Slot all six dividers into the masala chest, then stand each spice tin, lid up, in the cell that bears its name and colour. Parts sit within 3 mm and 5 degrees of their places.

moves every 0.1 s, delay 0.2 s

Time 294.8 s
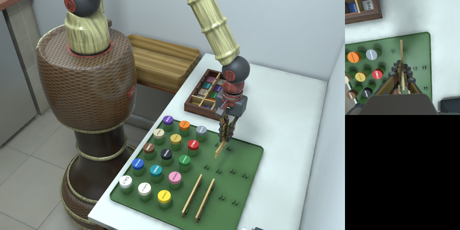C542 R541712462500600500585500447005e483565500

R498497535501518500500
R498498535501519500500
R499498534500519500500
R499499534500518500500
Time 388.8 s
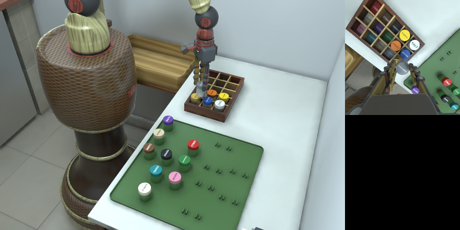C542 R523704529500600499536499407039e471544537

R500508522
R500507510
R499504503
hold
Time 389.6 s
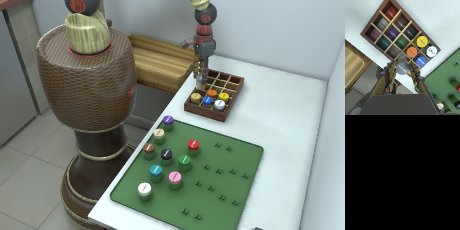C542 R524708542500600500536500407039e474546545

R500520499
R500522500
R498522500
R498519499
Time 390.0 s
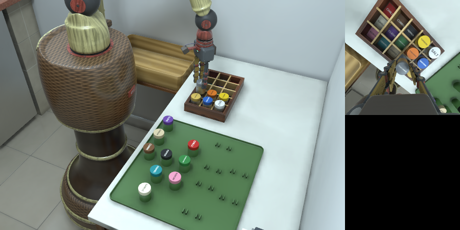C542 R524715542499600500536500407039e478550545

R498513499
R499508500
R499503500
R499501500500500500516
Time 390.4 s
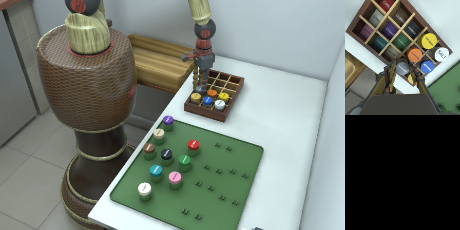C542 R524723542500600500536500407039e483556544

hold
R499500499
hold
hold
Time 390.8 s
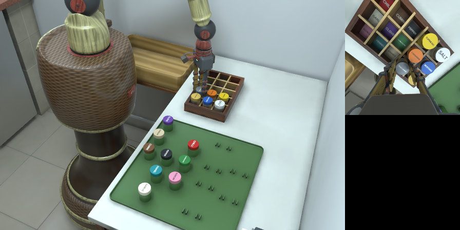C542 R524724542500600500536500407039e484557544

hold
hold
hold
hold
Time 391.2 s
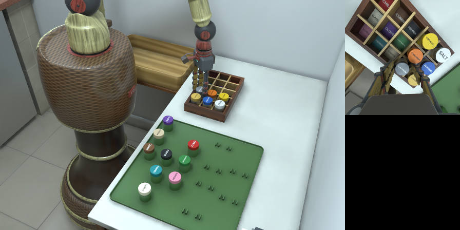C542 R524724542500600500536500407056e484557544

hold
R499491500
R498483499
R496476492
R492475483
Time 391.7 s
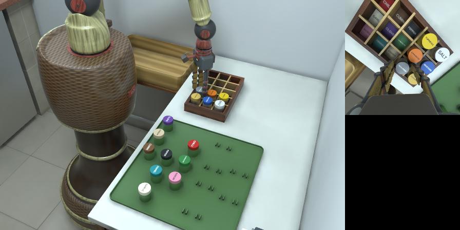C542 R524722542500600500536500407056e484557544

R487482469
R482493457
R480499451
R479499450
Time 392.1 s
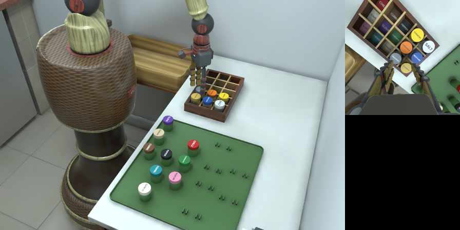C542 R520714533500600500536500407055e477550540

R479499451
R479499451
R479499451
R479499451
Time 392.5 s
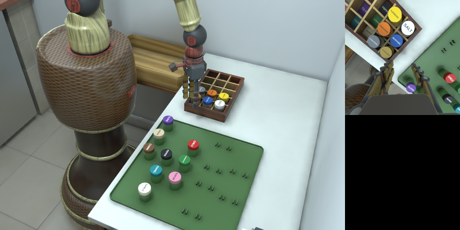C542 R512714511500600501536501407055e472549527

R479499450
R479499450
R479499450
R479499451
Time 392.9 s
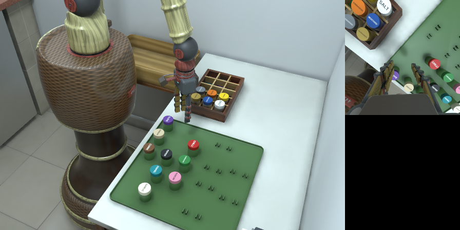C542 R504714490500600501536501407055e467549514

R479499451
R480499452
R481501453
R482505458
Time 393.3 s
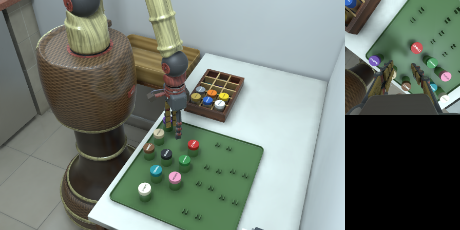C542 R495714468500600501536501407055e461551502

R488509471
R493511485
R497508495
hold
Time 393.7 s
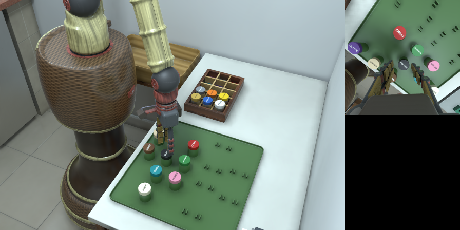C542 R489717453500600501536501407055e457555492

hold
hold
hold
hold
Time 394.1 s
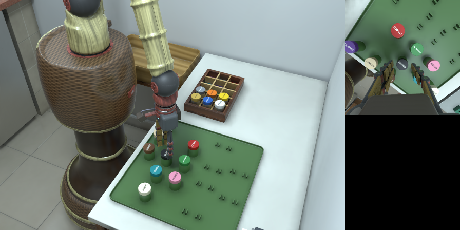C542 R489719452500600500536500407055e458557490

R500498502
hold
R500498502
hold
hold
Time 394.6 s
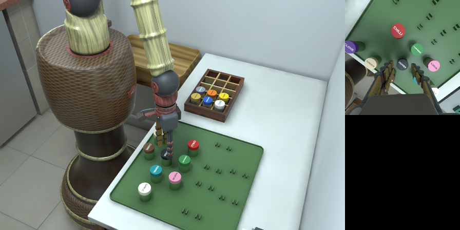C542 R489719452500600500536500407055e458557490

R500507501
R500515501500500500481
R500516501
R500511501
R499505502
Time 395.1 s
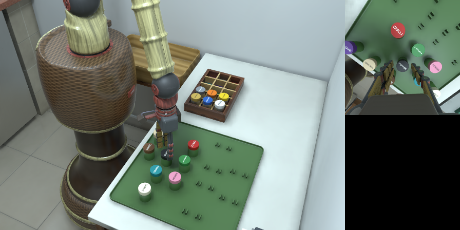C542 R489722452500600501536501407055e459559489

hold
hold
hold
hold
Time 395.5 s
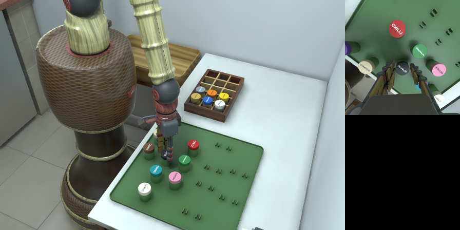C542 R489726452500600500536500407043e460562487

hold
R500498501499500500496
hold
R499498501500500500500
hold
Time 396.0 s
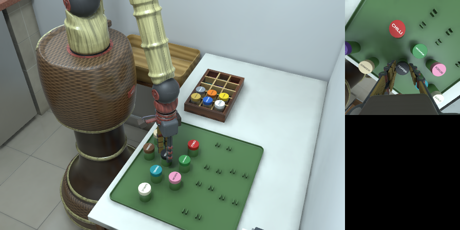C542 R489726452500600500536500407039e460562488

hold
R500491501
R500482501
R500469502
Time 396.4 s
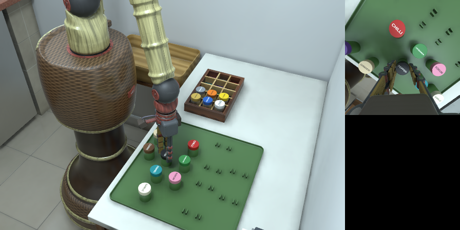C542 R489726452500600500536500407039e460562487

R501459504
R508457513
R517463525
R525477536
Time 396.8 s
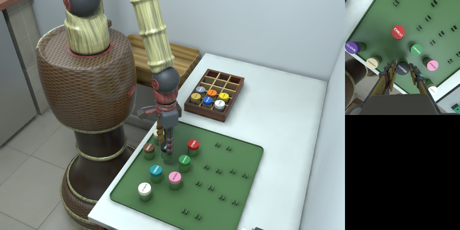C542 R490714453500600500536500407039e456553493

R530490542
R531498544
R532499544
R531499545
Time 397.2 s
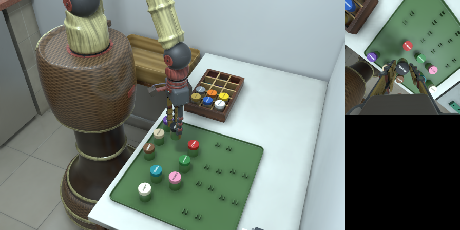C542 R499704467499600499536499407039e458546505

R531498545
R531498545
R532499545
R532499545
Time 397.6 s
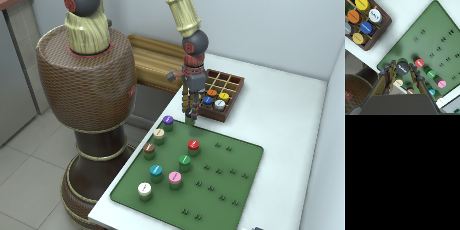C542 R513704486499600499536499407039e465546515

R531499544
R531499544
R531499544
R531499544
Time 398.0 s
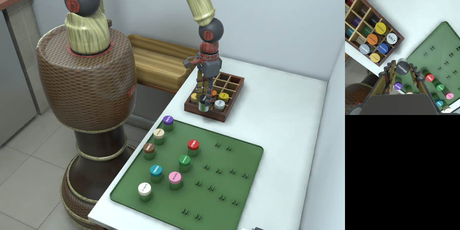C542 R526704505499600499536499407039e472547526

R531499544
R531499544
R531499543
R527502539
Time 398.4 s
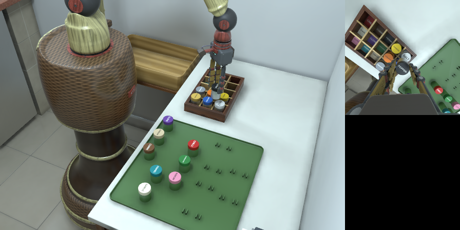C542 R540704524499600499536499407039e479550536

R522505532
R514508520
R506508509
R501504502
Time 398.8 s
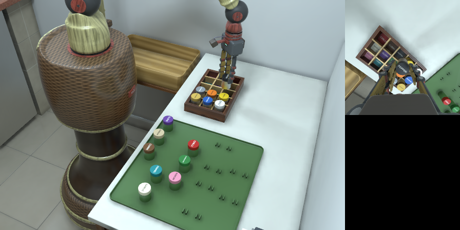C542 R551705541499600499536499407039e486554545

R500500500
hold
hold
hold
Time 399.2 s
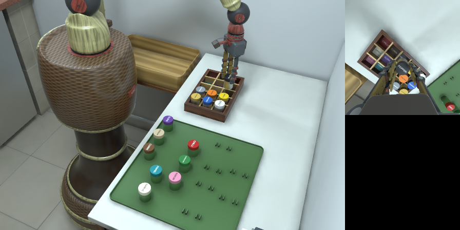C542 R553708544500600500536500407039e488556546

hold
R498498499
R497498498
hold
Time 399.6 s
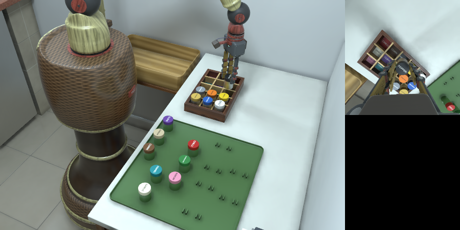C542 R554708544500600500536500407039e488556546

hold
hold
R500505499
R500512499
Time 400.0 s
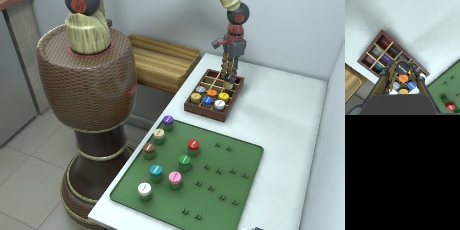C542 R553708544500600500536500407039e488556546

R499519499
R499522499
R499522500
R498519500
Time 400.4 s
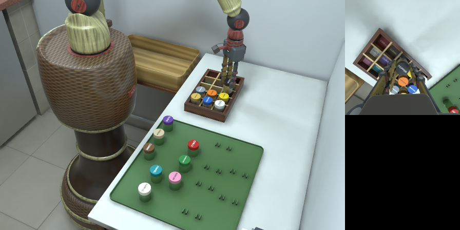C542 R553715543499600500536500407039e491560546

R498513500
R498508499
R499503499
R500501499501500499516
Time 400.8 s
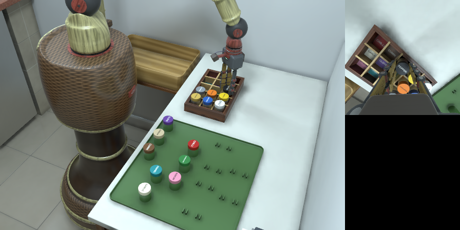C542 R553723543499600500536500407039e495566545

Re508503500
hold
hold
hold
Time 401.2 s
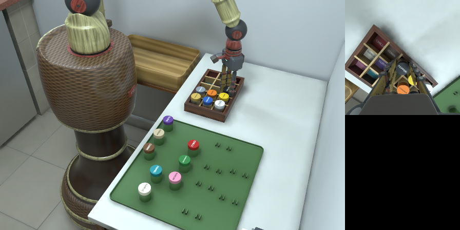C542 R554724543500600500536500407039e495566545

hold
R498498500
R498498500
hold
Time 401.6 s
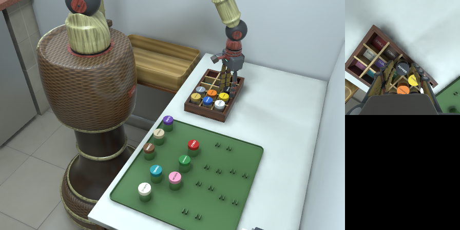C542 R554724543500600500536500407055e496566545

hold
R499491500
R498483498
R495475492
R491474483
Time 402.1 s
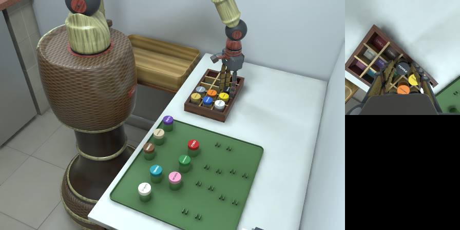C542 R553723543500600500536500407056e495566545

R484482470
R477493458
R475498452
R476499452
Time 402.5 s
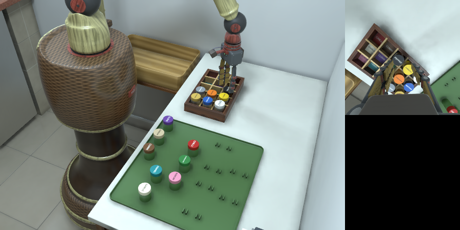C542 R550714536501600500536500407055e489558541

R475499453
R474499453
R474498452
R475498452
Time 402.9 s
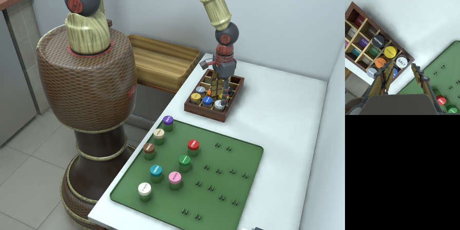C542 R540714516500600501536501407055e484556529

R475499452
R475499452
R475499452
R475499452498500501500
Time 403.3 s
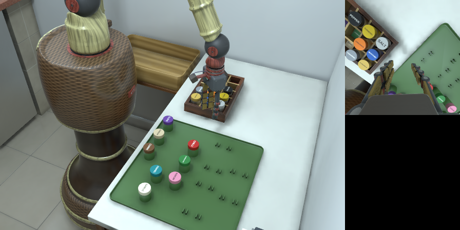C542 R529714495501600501536501407055e478555517

R475499452
R476498453
R475498453
R475499453
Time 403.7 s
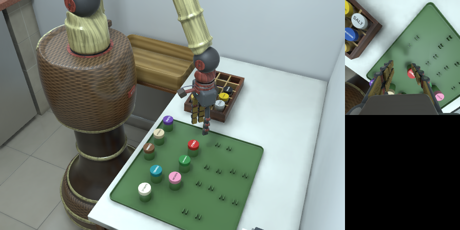C542 R519714474500600501536501407055e473556505

R477502454
R479505459
R485508472
R492510486
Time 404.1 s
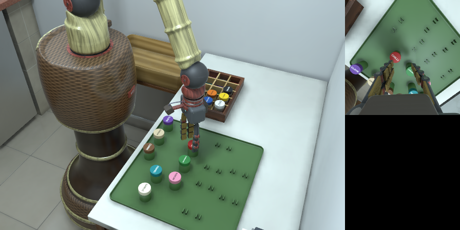C542 R509715453500600501536501407055e467558494

R497507495
hold
hold
hold
